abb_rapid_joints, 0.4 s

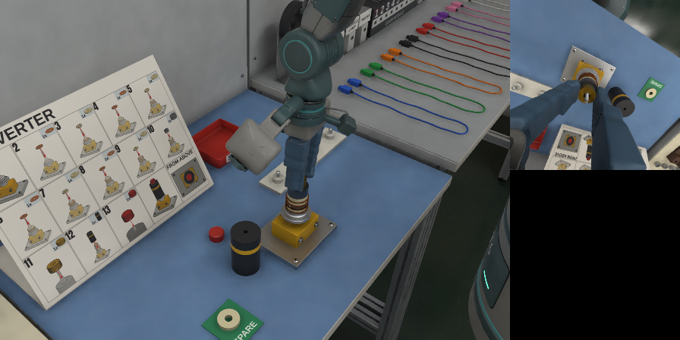R joints 8 40 118 11 22 -8, 501 -46 150, 2 7 -100, 17 98 7, 26. Torso joints 337. Base. Camera 334 632 748, 26 -73 -64, -94 -34 1
MoveAbsJ [7.6,39.5,118.2,11.0,21.8,-8.0], vmax, fine, tool0;
g_MoveTo 25.8;
Set_torso [336.6];
Set_base [0.0,0.0,0.0];

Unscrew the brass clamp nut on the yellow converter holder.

MoveAbsJ [7.4,39.9,117.2,5.8,25.8,-57.6], vmax, fine, tool0;
g_MoveTo 15.9;
Set_base [0.2,-0.1,0.0];
